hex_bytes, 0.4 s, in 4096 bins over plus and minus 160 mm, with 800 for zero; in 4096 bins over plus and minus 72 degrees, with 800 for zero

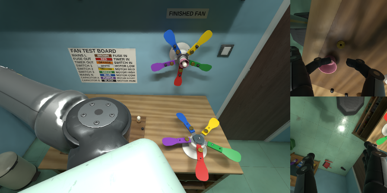R 541 331 -119, 0 100 0, -44 0 90, 126, tips 0 -75 145, 23 74 147, 0 74 147, -23 74 147. L -239 729 370, 2 100 -3, -32 3 95, 35, tips 0 27 129, 23 -101 131, 0 -25 131, -23 -102 129. Base. Head 64 42. Camera 783, 0 67 74, 100 0 0

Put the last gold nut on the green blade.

7F98018038008008000008008008008008008008008008008008008009428008FC7FF7FC786B95800800800800800800800800800800800800800800800800800
